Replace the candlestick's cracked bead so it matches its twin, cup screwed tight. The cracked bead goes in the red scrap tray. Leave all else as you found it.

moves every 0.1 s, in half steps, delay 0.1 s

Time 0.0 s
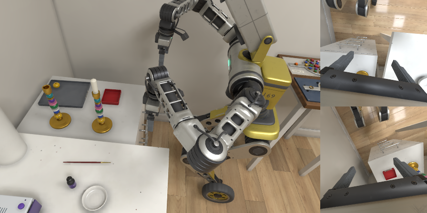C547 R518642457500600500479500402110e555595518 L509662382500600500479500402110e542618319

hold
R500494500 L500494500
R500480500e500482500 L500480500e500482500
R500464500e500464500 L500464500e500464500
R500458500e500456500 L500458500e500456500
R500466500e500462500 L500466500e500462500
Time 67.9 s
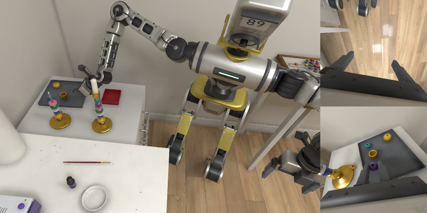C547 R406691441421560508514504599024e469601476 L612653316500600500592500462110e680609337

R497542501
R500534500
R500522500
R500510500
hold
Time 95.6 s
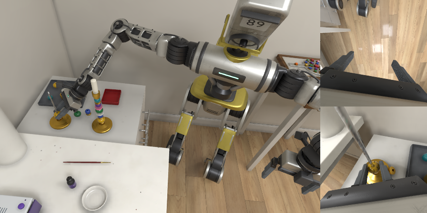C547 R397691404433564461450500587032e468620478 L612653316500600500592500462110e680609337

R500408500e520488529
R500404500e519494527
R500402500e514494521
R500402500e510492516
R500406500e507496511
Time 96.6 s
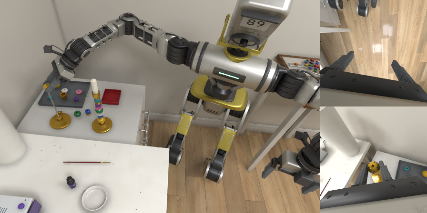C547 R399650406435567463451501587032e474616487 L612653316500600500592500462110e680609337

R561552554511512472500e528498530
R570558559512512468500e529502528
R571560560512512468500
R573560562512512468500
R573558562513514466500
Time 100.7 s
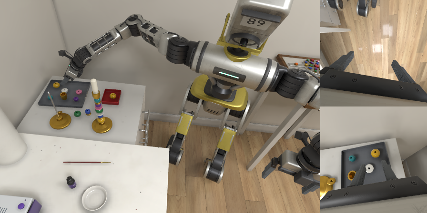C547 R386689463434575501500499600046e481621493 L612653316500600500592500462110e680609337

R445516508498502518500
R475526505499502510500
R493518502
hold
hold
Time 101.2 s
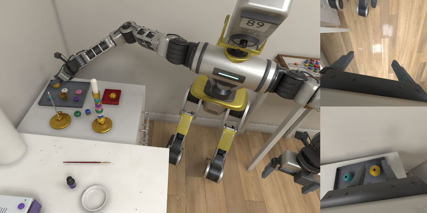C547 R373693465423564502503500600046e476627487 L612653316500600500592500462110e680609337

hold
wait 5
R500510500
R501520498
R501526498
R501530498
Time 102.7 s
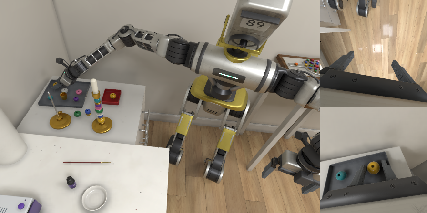C547 R373701465423564502503500600046e474630485 L612653316500600500592500462110e680609337

hold
R500500500500500500476
hold
hold
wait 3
R500488500
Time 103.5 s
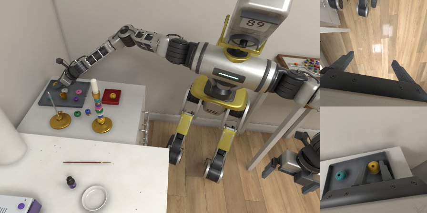C547 R373701465423564502503500600033e474630485 L612653316500600500592500462110e680609337

R500474500
R502450501e510476516
R501432496500498500500e516474522
R508422480500494500500e519476525
R514424460500490500500e520478523
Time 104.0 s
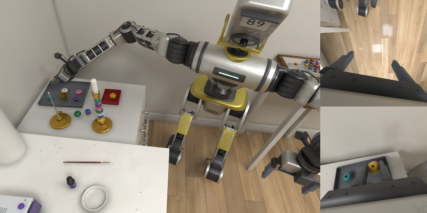C547 R373694465423564502503500600033e476625488 L612653316500600500592500462110e680609337

R520430443500486500500e516480517
R525440432500482500500e509482511
R529444427500480500500e508488509
R529444425500480500500
R528446425500480500500
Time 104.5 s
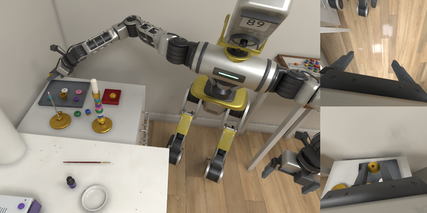C547 R379674450424564492489500599033e480621492 L612653316500600500592500462110e680609337

R528448423500480500500
R531450422500480500500e495494496
R531452420500480500500e494502494
R532456418500478500500
R532458418498478499500
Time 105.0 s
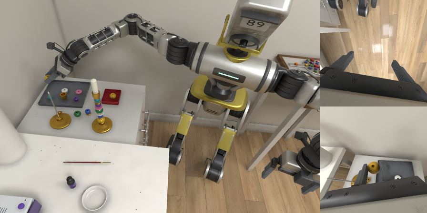C547 R387661431426564480473499596033e479619492 L612653316500600500592500462110e680609337

R534462418498478499500
R531464420500478500500
R527472433500482500500
R520484450500486500500
R511498470
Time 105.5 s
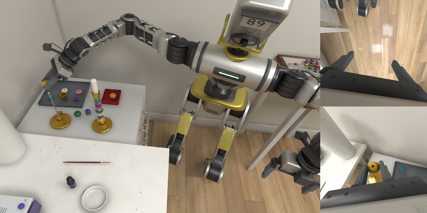C547 R395651410432564465454500589033e475617487 L612653316500600500592500462110e680609337

R506510487500496500500
R501512496
R500506500
hold
hold
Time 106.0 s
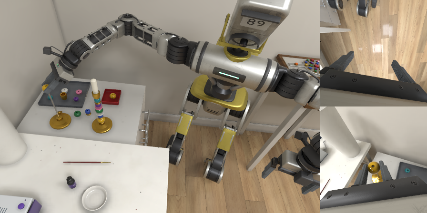C547 R397651404434564462450500586033e474616486 L612653316500600500592500462110e680609337

R497504501
R498508499e500506500
R498516499e502510501
R500518500e500506500
R500512500
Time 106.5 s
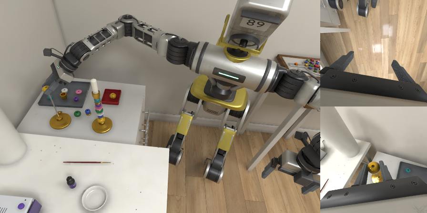C547 R397653404434564462450500586033e474618486 L612653316500600500592500462110e680609337

hold
hold
hold
R500514500
R500530500
R500554500
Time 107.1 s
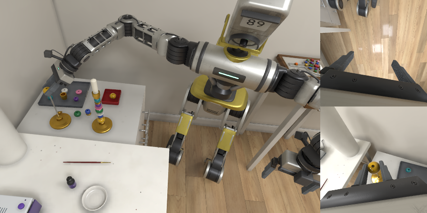C547 R397654404434564462450500586033e473617486 L612653316500600500592500462110e680609337

R500574500
R500586500
R500590500e490510484
R500590500e487514481
R500586500e484514476
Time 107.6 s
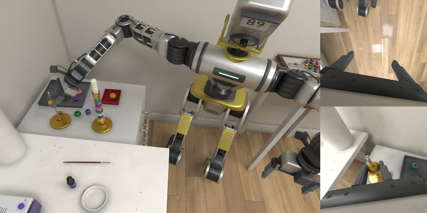C547 R397675404434564462450500586033e471618483 L612653316500600500592500462110e680609337

R501574503e484508476
R500560500e488508479
R500540500e490506484
R500524500e492500487
R502512501
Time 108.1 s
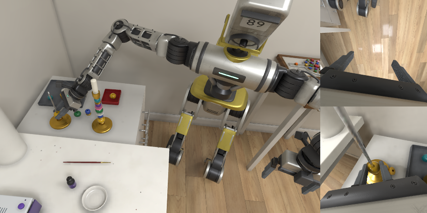C547 R397692404434564461450500586033e468621478 L612653316500600500592500462110e680609337

hold
R500500500
hold
R500500500500500500513
hold
hold
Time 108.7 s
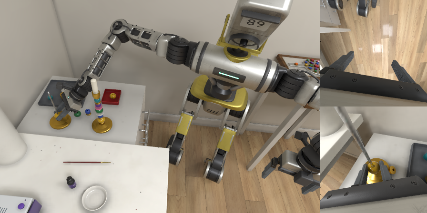C547 R397694404434564462450500586041e467620477 L612653316500600500592500462110e680609337

hold
R501498503
R510496507
R525492514
R551486526500498500500
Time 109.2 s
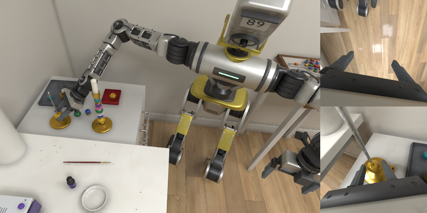C547 R398694405434564462450500586046e468620478 L612653316500600500592500462110e680609337

R572482537500494500500
R588482542500490500500
R592486541500486500500e572494571
R581496536500486500500
R564508528498490499500
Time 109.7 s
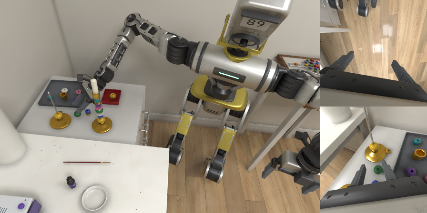C547 R419689415437564457443499582046e481619493 L612653316500600500592500462110e680609337

R541522517498494499500
R519526508500496500500
R506518502
hold
hold
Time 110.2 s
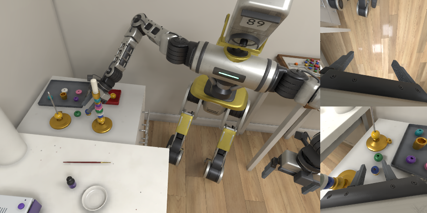C547 R427694418439564454439500580046e489621499 L612653316500600500592500462110e680609337

hold
R500510500
R500522500
R498530499
R501534498
R500530500
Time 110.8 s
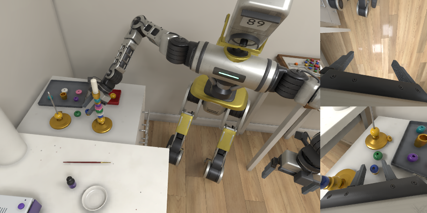C547 R427697418439564454440500580046e489624498 L612653316500600500592500462110e680609337

R500520500
R500510500
hold
hold
hold
R500500500500500500468
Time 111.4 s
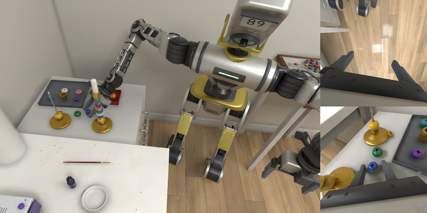C547 R427702418439564454440500580046e488628498 L612653316500600500592500462110e680609337

hold
hold
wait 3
R500490500e501494503
R500474500e503484505
R499450502e502462507
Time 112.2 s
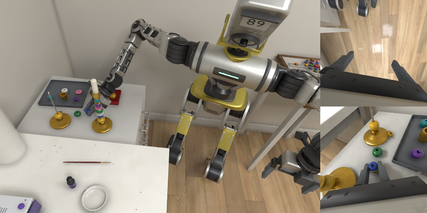C547 R427702418439564454440500580024e488627498 L612653316500600500592500462110e680609337

R497430501e502444507
R487418494500502500500e494438500
R476416488500504500500e490438493 Le500498500
R464418480500504500500e483444486
R457420478500504500500
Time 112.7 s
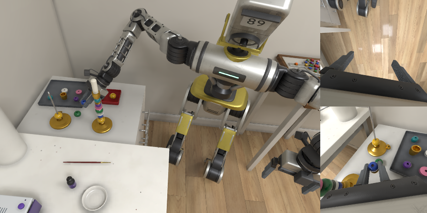C547 R425686418439564454440500580024e488613498 L612653316500600500592500462110e680609337

R451422476499506502500
R447424475499506502500
R446426473500506500500e476476476
R443430474500508500500
R443432474497508501500
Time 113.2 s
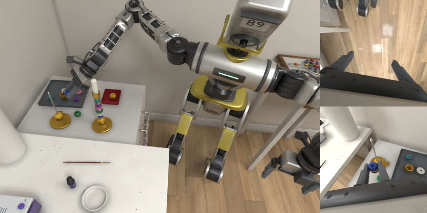C547 R412663411436565458445499583024e482602492 L612653316500600500592500462110e680609337

R445438475497506501500
R455452478500506500500
R465472483
R478492489499502502500
R489506496
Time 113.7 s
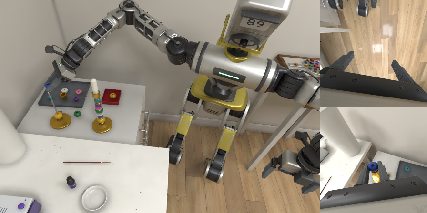C547 R400650405434565461449500586024e475602485 L612653316500600500592500462110e680609337

R496508499
hold
R502502501
hold
hold
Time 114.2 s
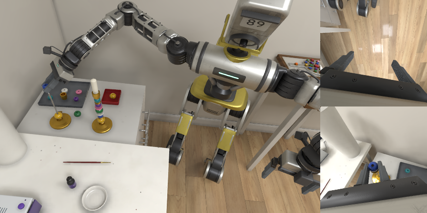C547 R397651404434564461449500586024e474603484 L612653316500600500592500462110e680609337

R498504499
R498508499
R500516500
R500518500
R500514500
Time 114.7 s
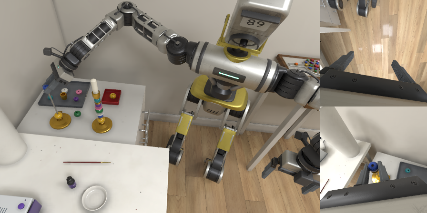C547 R397653404434564461450500586024e474603484 L612653316500600500592500462110e680609337

hold
hold
hold
R500508500
R500522500
R500544500
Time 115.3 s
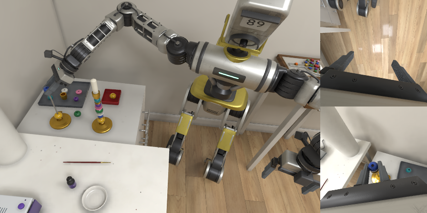C547 R397655404434564461449500586024e473603484 L612653316500600500592500462110e680609337

R502562501e488520490
R501576503
R499580502
R499580502
R500576500
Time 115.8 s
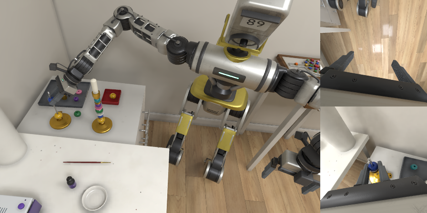C547 R397671404434564461449500586025e470607481 L612653316500600500592500462110e680609337

R502562501
R501546503
R499530502
R499520502
R499510502
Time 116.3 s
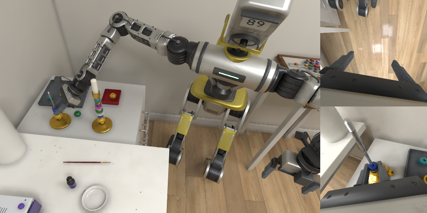C547 R397686404434564461449500586024e467612476 L612653316500600500592500462110e680609337

hold
hold
R502500501501502498522
hold
R500500500500500500500
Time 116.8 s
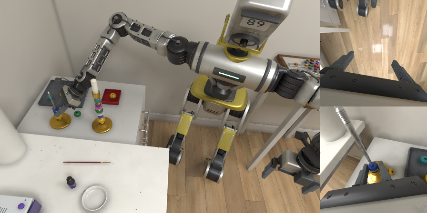C547 R397688404434564462450500587044e466612476 L612653316500600500592500462110e680609337

hold
R502500501
R513496506
R524490516
R538488525500504500500e522492532
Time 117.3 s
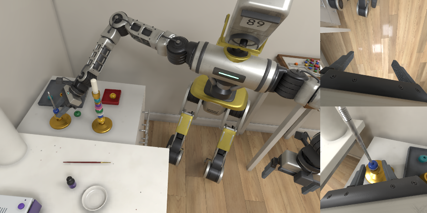C547 R399687405434564462450500587046e467612477 L612653316500600500592500462110e680609337

R544490533500506500500e527492536
R524492545500508500500e527492534
R497498564500512500500
R474500582500514500500
R465500598500516500500
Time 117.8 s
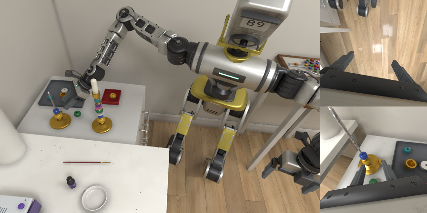C547 R404685418431564467457500590046e474609485 L612653316500600500592500462110e680609337

R460500607500516500500
R459502606500518500500e519494519
R455512603500520500500e511504512
R453522598500520500500e503514505
R456534581500518500500e496522499
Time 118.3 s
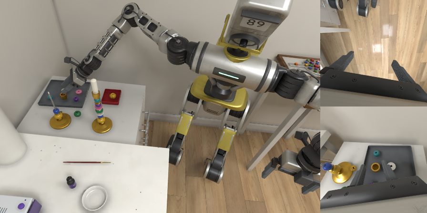C547 R393687445426564478472500596046e479607491 L612653316500600500592500462110e680609337

R465540558500514500500e491532495
R480540531502508501500e493532496
R493534510e493528496
R500520500e495518496
Re498508499
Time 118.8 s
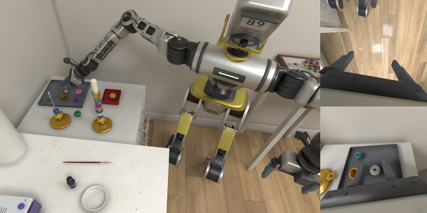C547 R387696456425564485480500598046e477614490 L612653316500600500592500462110e680609337

hold
R500500500
R500504500
R500510500
R500518500
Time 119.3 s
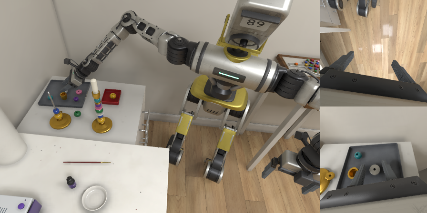C547 R387697456425564485480500598046e477615490 L612653316500600500592500462110e680609337

R500520500
R501518498
R501512498
hold
hold
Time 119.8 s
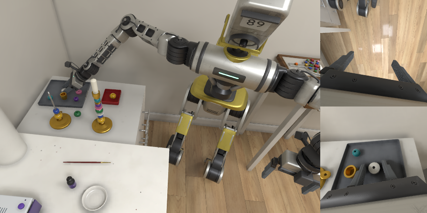C547 R387701456425564485480500598046e477619489 L612653316500600500592500462110e680609337

hold
R500500500500500500473
hold
hold
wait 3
R499488502
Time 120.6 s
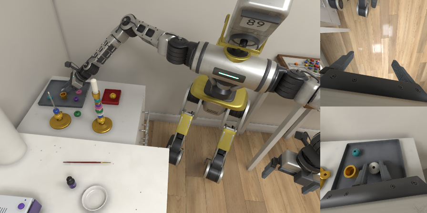C547 R387701456425564485480500598030e477619489 L612653316500600500592500462110e680609337

R499472502
R502450501
R502430494
R507424477500496500500
R514428456500490500500
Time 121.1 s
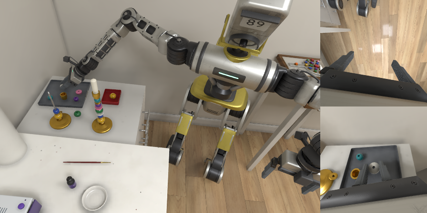C547 R387694456425564485480500598030e478610490 L612653316500600500592500462110e680609337

R520436437500484500500
R523442427500480500500e506458494
R524446422498480499500
R522444421498482499500
R520444421500484500500
